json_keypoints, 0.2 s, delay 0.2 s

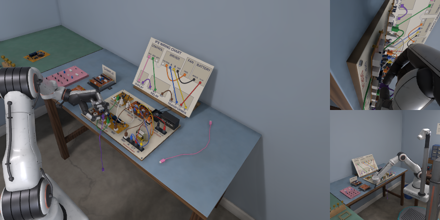R 534 230 867, -1 -90 -44, 99 -6 10, 0, tips 24 52 154, 26 80 157, 9 64 90, -15 61 80, -31 59 73. Base. Camera 10 -487 1719, 62 42 -66, 63 -77 11
{"arm": {"points": [535.0, 338.1, 919.7, 524.4, 230.7, 866.3, 544.2, 229.5, 868.4], "thumb": [24.1, 51.8, 154.1], "index": [25.8, 80.5, 156.5], "middle": [9.5, 63.6, 89.5], "ring": [-14.5, 60.9, 80.2], "little": [-31.1, 59.0, 72.5]}, "base": [0.0, 0.0, 0.000]}

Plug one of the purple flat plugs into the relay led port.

{"arm": {"points": [538.3, 336.4, 913.6, 523.0, 229.5, 860.3, 542.7, 227.4, 862.7], "thumb": [28.0, 67.8, 147.1], "index": [28.8, 64.5, 147.5], "middle": [9.5, 63.6, 88.7], "ring": [-14.6, 61.0, 78.6], "little": [-30.4, 59.0, 72.5]}}
